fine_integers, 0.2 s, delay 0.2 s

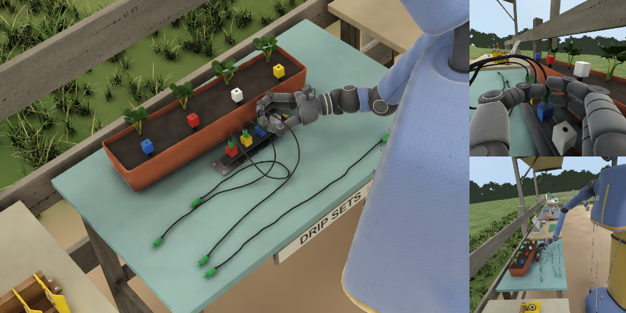R 726 -387 91, 72 69 0, 69 -72 0, 1, tips 0 -14 158, 15 6 161, -15 12 160. Base. Camera -219 844 1622, 44 -52 -73, -82 -56 -10
72610,-38675,9069,-17750,-7178,-17716,76,0,-1423,15805,1517,601,16101,-1517,1204,15994,0,0,0

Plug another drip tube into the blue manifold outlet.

72769,-38527,8752,-17765,-7181,-17708,0,0,279,14705,1517,-992,15036,-1517,-297,15192,1,-5,-4
